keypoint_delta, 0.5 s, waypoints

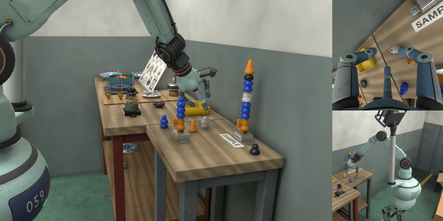R 131 256 997, 47 80 38, -61 60 -51, 57, tips 0 -36 147, 31 18 146, -32 18 146. Base. Camera 1162, 0 28 96, 100 -1 0

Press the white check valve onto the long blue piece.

R508534516510502486496504489t500500500i500500500m499500500 B500500500
